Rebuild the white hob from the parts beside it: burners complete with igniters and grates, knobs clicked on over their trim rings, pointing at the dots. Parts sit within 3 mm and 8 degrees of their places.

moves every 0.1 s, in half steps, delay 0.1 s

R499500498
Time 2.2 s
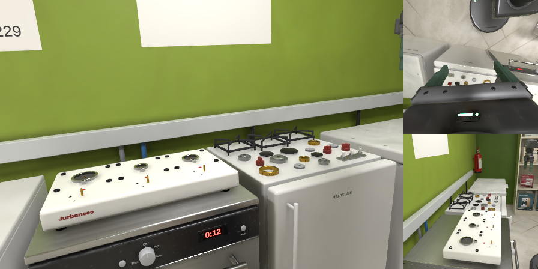C513 R631504418500600500419500441110e608438329

B504500500
B514500500
B528501500
B541502500
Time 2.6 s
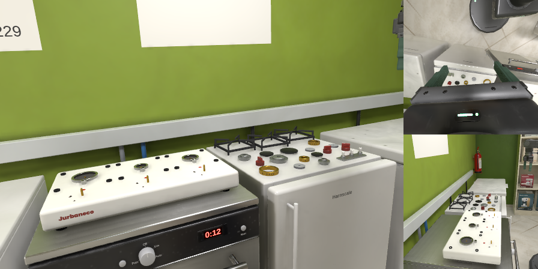C513 R628504422500600500419500442110e604438333

B552502500
B559501500
B562501500
B561502500
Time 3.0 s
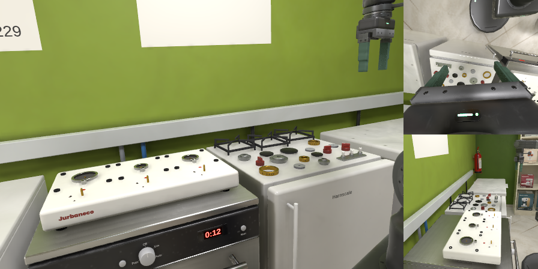C513 R613504441500600500419500441110e590438352

B558502500
B551502499
R499498498 B541501499
B528501500
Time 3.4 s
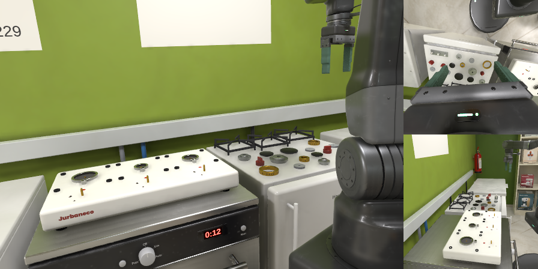C513 R599504459500600500419500442110e576438370

B514500501
hold
hold
hold
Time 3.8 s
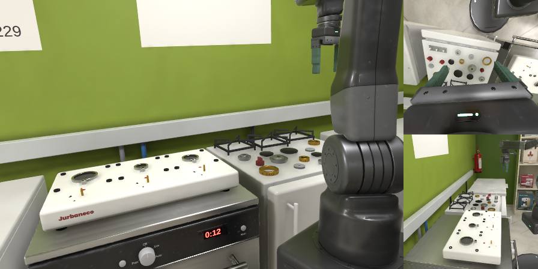C513 R597504461500600500419500442110e574438372

hold
hold
hold
R489516512500502500478
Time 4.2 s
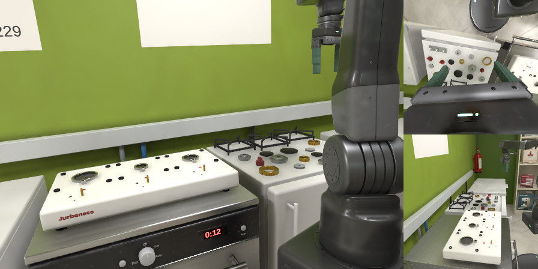C513 R597504462500600500419500442110e574438372

R479538527500506500500
R466562548502510501500
R459576558502512501500
R453586564502512501500
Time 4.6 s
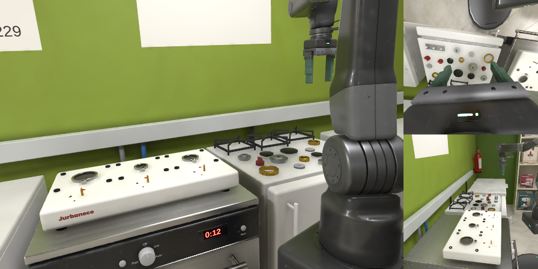C513 R591516471499600501415500447088e574438381

R451590567502512501500
R451590567504514501500
R451590567504514501500
R453590564505514503500
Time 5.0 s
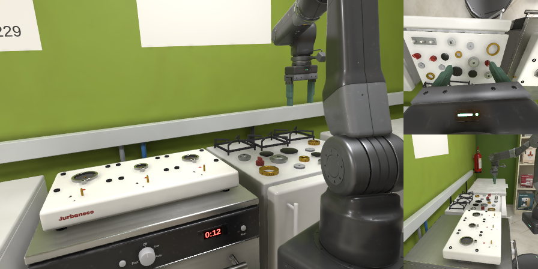C513 R581535485499600502411500455088e572442399

R455590564505514503500
R457582559504512501500
R463572551502510501500
R475556535502506501500
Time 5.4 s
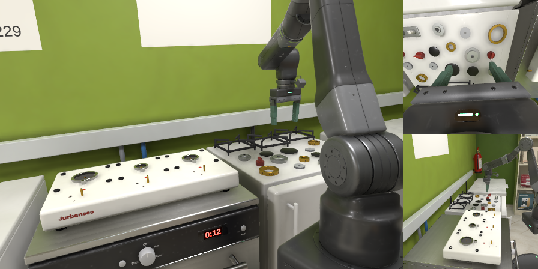C513 R572553498499600504407500464088e568448416

R485538521502504501500
R492516509
hold
hold
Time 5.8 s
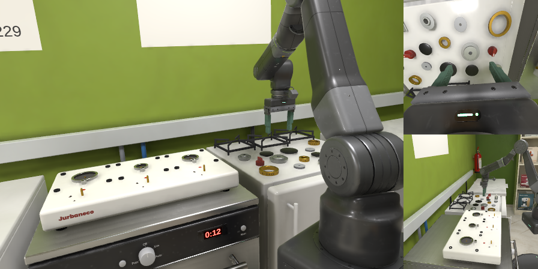C513 R570559501498600504406500465088e566450420

hold
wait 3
R501496496
hold
hold
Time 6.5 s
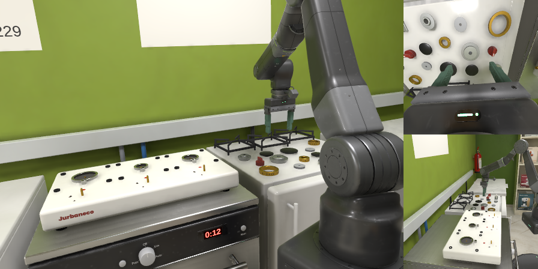C513 R570558501498600505406500465088e566450420

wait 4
R499524498
R500552500
R499578502
R499586502502500499500
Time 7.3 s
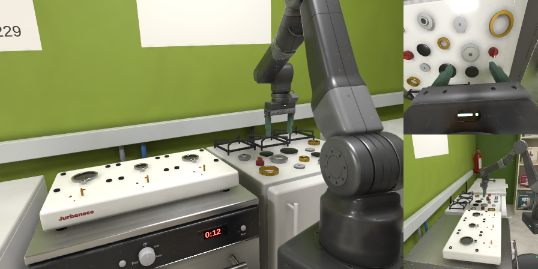C513 R570566501498600504406500465088e566453425

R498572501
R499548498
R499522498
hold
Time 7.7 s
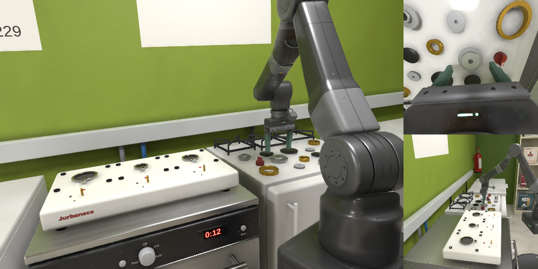C513 R570580502498600505406500465088e565457432

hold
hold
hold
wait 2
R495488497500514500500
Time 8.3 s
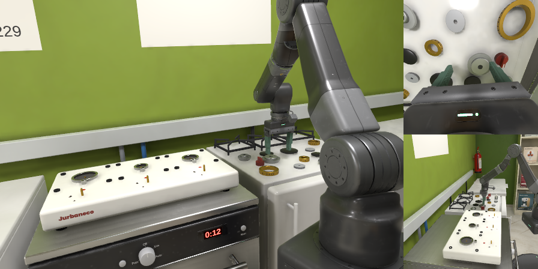C513 R570580502498600505406500465088e565457432

R487480500500528500500
R474486504500540500500
R466498504500548500500
R471510502500540500500
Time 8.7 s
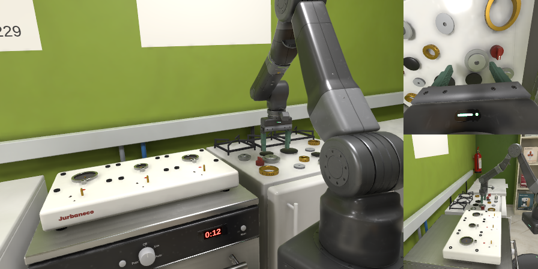C513 R565578503500600505400500492088e562457431

R482512501500526500500
R493508498
hold
R501500498
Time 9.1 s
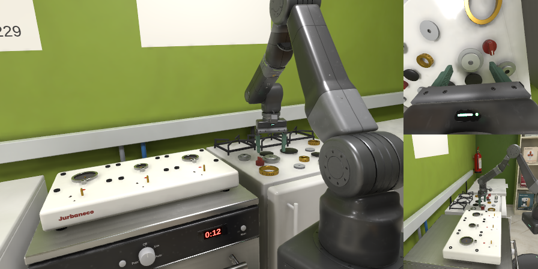C513 R563580503501600505400500504088e561458432

hold
hold
R499498496
hold
R499498496
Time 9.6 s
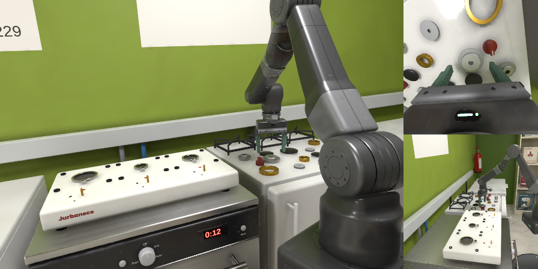C513 R563580503500600505400500503088e561458432

hold
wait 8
R500514500
R500530500
R501536498
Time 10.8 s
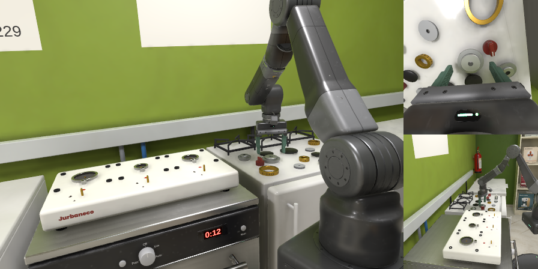C513 R563583503500600505400500503088e560460434

R501530498
R499516498
R499504498
hold
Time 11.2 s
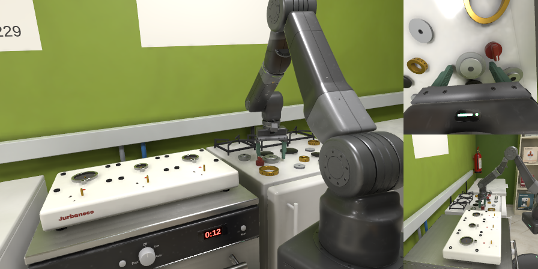C513 R563587503500600505400500503088e560462436

R499498498500502500460
R499498498500502500460
R499498498502500499460
hold
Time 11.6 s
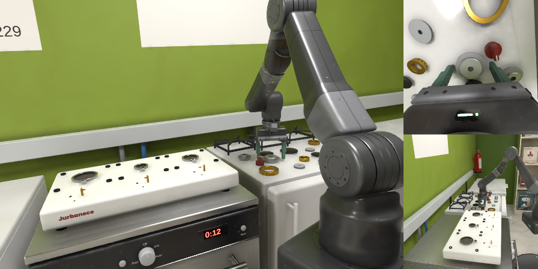C513 R563587503501600505400500504076e560462436

R499498496500500500460
R501498496500500500490
R501498498500500500490
R499498498500500500490
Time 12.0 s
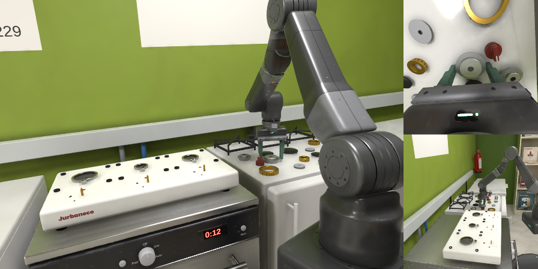C513 R563587503501600505400500504071e560461436

hold
R499498498
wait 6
R499470496500498500500
R494436495500496500500
R488400493500494500500
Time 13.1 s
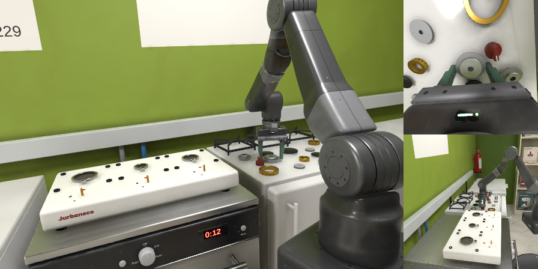C513 R563584503501600505400500503071e560459433

R479380492500492500500
R464372486500490500500
R450374480500490500500
R436382474500490500500
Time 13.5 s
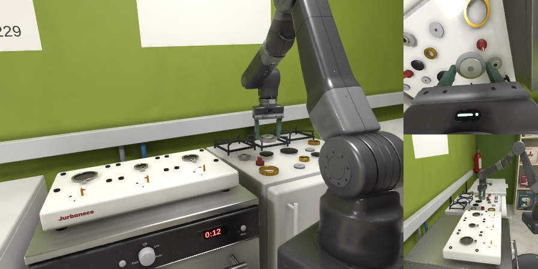C513 R557559501500600505400500497071e561450418

R424392469500490500500
R410404465500488500500
R400416461500488500500
R394426459498490501500
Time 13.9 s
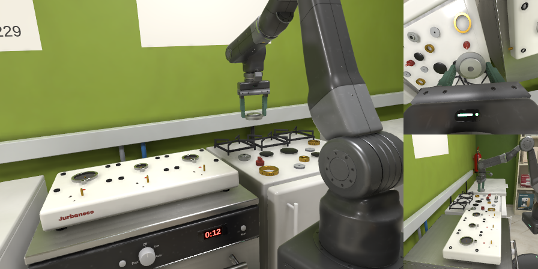C513 R540537495500600506401501489071e558445406

R387436457499490502500
R382448456501490502500
R379458453500490500500
R377466452498490501500
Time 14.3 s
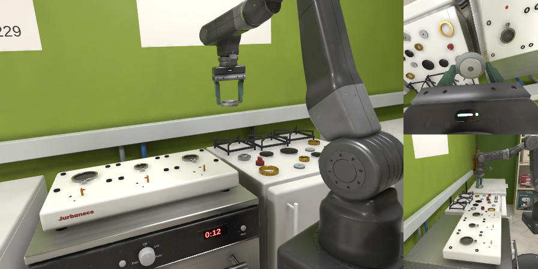C513 R515524486500600506402501481071e552445400

R375472452499490502500
R375480452501490502500
R373488453500490500500
R372494451500490500500
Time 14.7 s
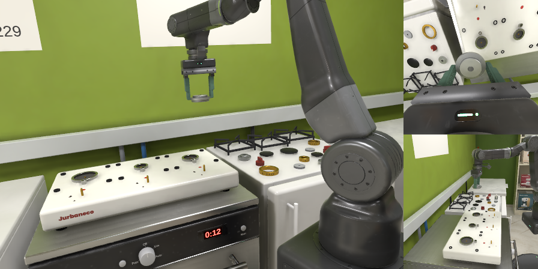C513 R489519477500600506403501474071e541447400

R373500453501490502500
R375506452499488502500
R375512452499488502500
R375518452500490500500
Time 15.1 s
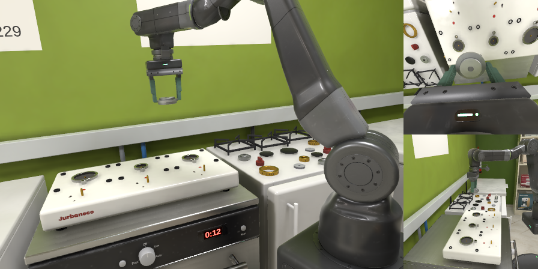C513 R461519467499600505406501466071e527453400

R375524454500490500500
R377530454501490502500
R380536455501490502500
R384544456501490502500
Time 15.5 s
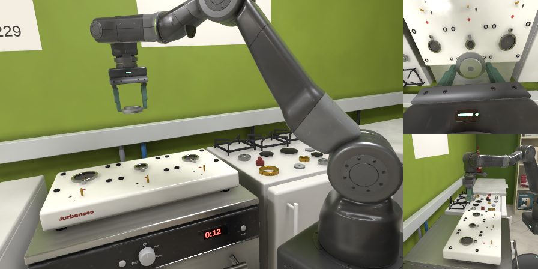C513 R434525457499600505409501460071e508466400

R387552459501490502500
R392564460499490502500
R400574461498490501500
R420584470500492500500
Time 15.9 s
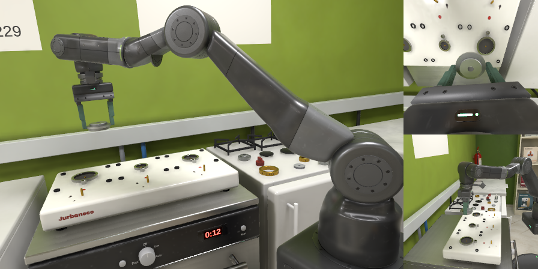C513 R410538448498600505412501453071e489486400

R441588478501494502500
R467572487
R488550495
R499524498
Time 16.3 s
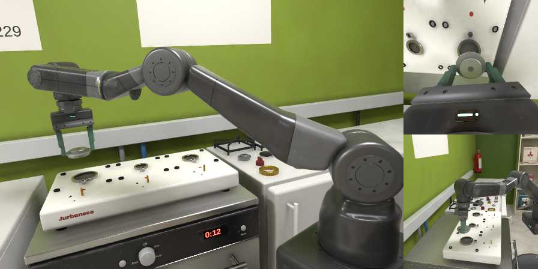C513 R398554444498600505414501450071e482497399

hold
hold
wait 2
R504496501
R507496502
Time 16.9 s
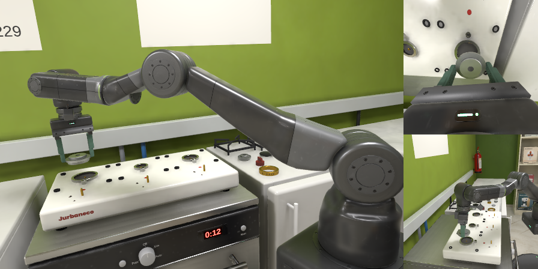C513 R398557444498600505414500450071e482497399

hold
hold
hold
hold
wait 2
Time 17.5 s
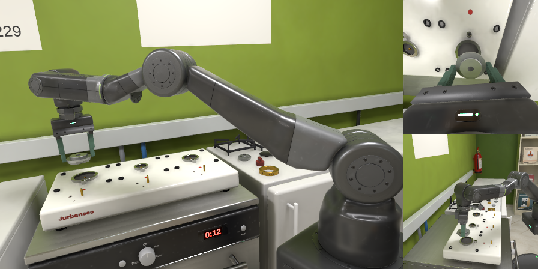C513 R398557444498600505413500450071e482496399

R510514497
R515532493
R516542491
R516540491502500499500
R513534494
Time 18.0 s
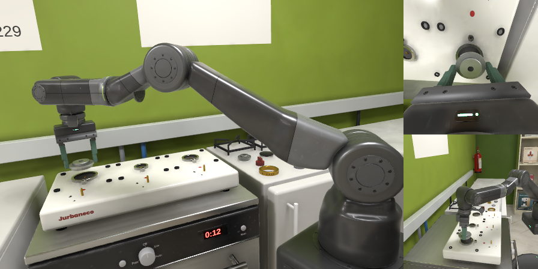C513 R400564443498600505413501450071e484493398

R507524496
R504512499
hold
hold
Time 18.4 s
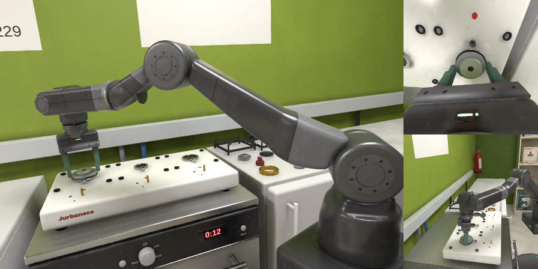C513 R401569443498600506413501450071e484493398

hold
R504502499
R504506499
R502504499
R502500499
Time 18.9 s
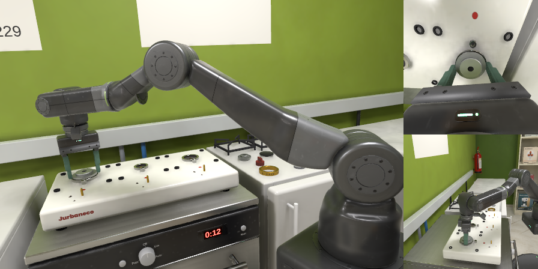C513 R401570443498600505414501450071e484493398

hold
hold
R504500499500500500515
hold
hold
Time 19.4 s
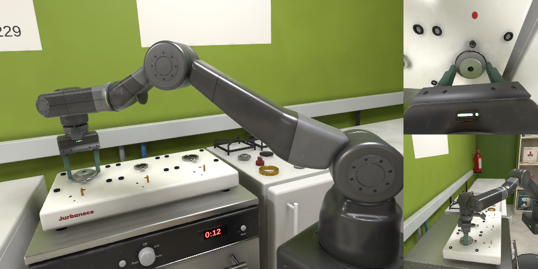C513 R401570443498600505413501450085e484493398

hold
hold
hold
R502474501
R507448504
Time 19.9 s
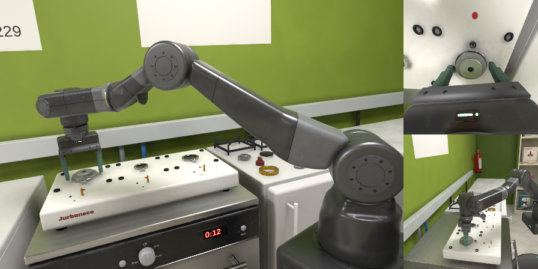C513 R401570442498600505414501450086e484493398

R529426514500502500500
R554418526498504501486
R582430542498504501500
R602452553
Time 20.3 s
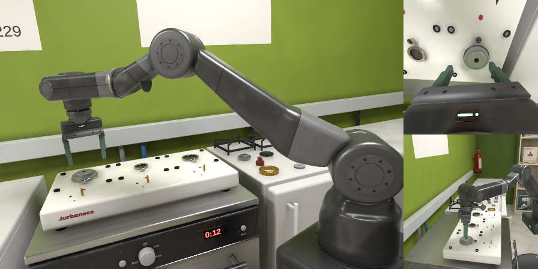C513 R409555447498600505413500451086e492481399

R612472558499504498500
R614482560
R615494561498504499500
R615500561498504499500
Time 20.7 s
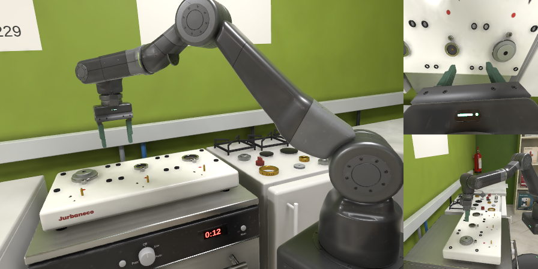C513 R432550459498600504412501453072e508467404

R615506561499504498500
R614508560500504500500
R614512560500504500500
R614516560499504498500
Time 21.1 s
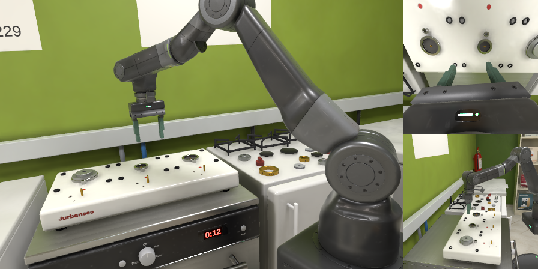C513 R456552472498600503410500456072e520460409

R614520560
R612522560499504498500
R612522558
R612526558499504498500
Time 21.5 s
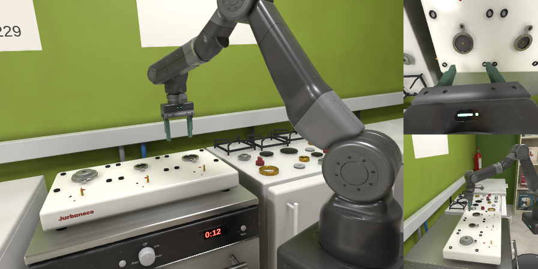C513 R480556485499600502409500458072e530458415

R612528558500504500500
R610530559498504501500
R609532557
R609536557499504498500
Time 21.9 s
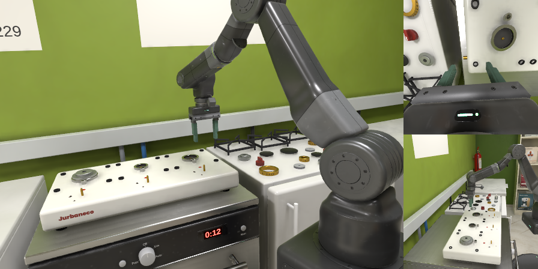C513 R504563497499600501408499461072e538459423

R609538557499504498500
R605542556499504498500
R595546551
R582544542500504500500
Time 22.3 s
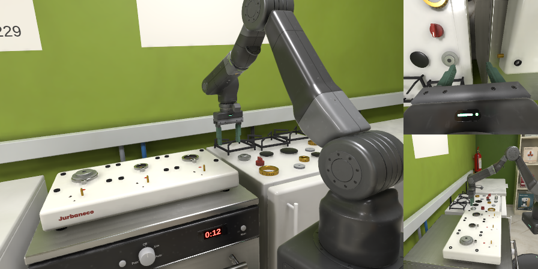C513 R526572509500600500407500463072e545464434

R559538528
R534532515
R512516505
R504504499501500498500
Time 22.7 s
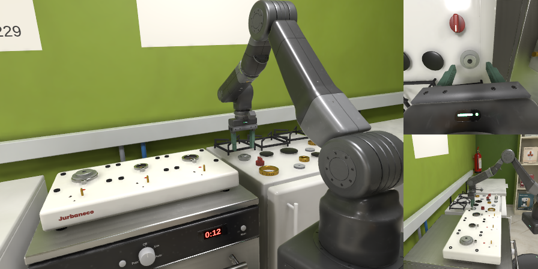C513 R537580515499600500407499464072e548467440

hold
R499498498
hold
hold
R499500496
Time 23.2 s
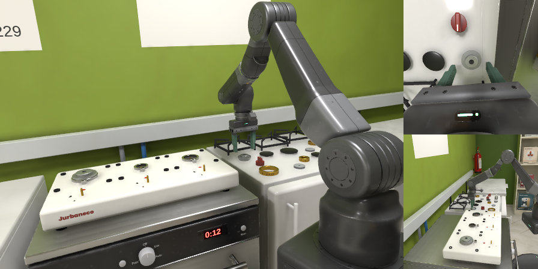C513 R537580515500600500407500464072e548467440

R497500497
hold
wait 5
R500514494
R502532491
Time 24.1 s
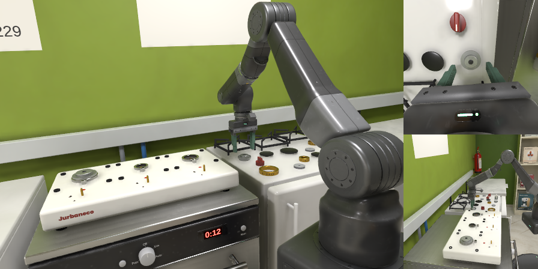C513 R537580515500600500407500464072e548468440

R502538493
R501530496
R501516498
hold
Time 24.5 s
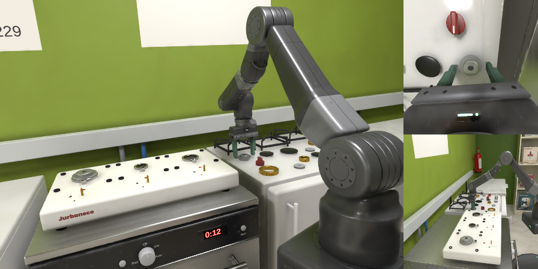C513 R537588514500600500407500464072e547470443

hold
R499498498500500500460
R499498498500500500460
R499498498500500500460
R501498498500500500460
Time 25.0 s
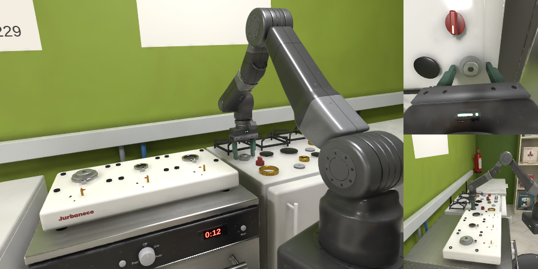C513 R537588514500600500407500464059e547470443

R501498498500500500490
R499498498500500500490
R499498498500500500490
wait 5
R496472493
R486446488
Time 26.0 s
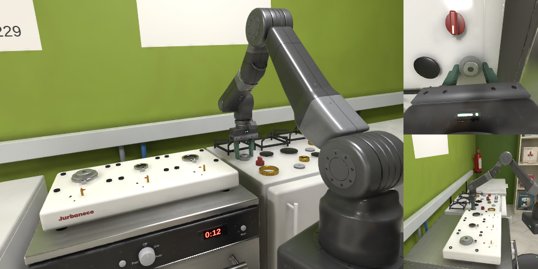C513 R537588514500600500407500464055e547469442

R461428468
R434428449
R415436434
R405448426
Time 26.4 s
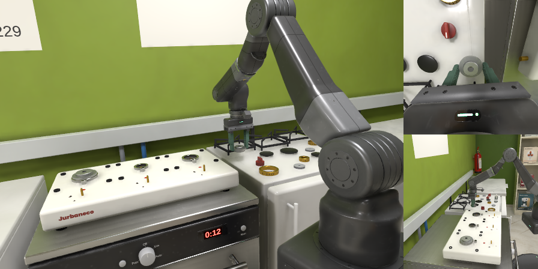C513 R527573506500600500407500464055e544461430

R402460423
R401470421
R399476422
R399482422
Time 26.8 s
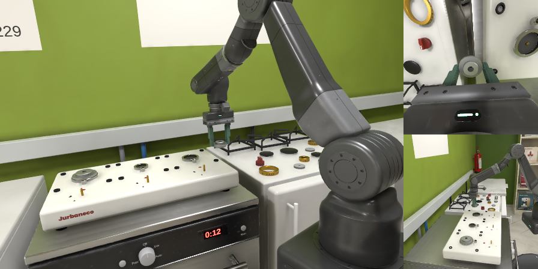C513 R506566490501600500407501464055e537456418

R405490428
R418496435
R439502451
R461508468
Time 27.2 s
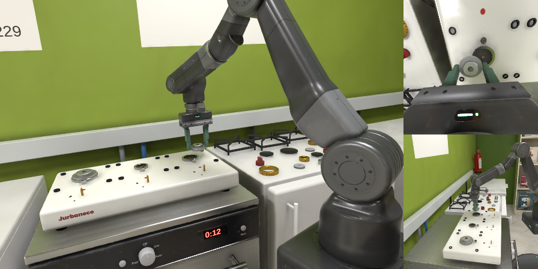C513 R486564476501600500407501464055e530456411

R483508486
R496502495
R502498499
hold
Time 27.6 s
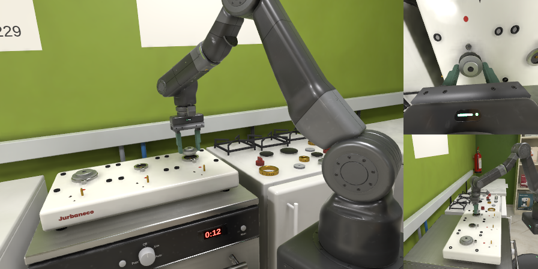C513 R483565473500600500407500464055e529456411

hold
hold
hold
R504498499
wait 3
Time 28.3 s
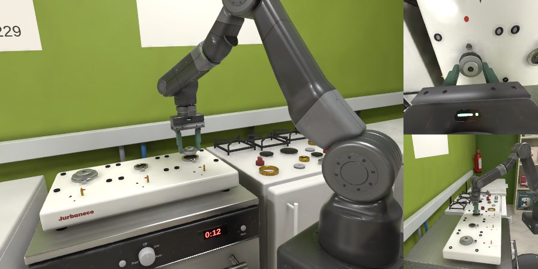C513 R483565474500600500407500464055e529456411

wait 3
R500508500
R500516500
R502518499
R502512499
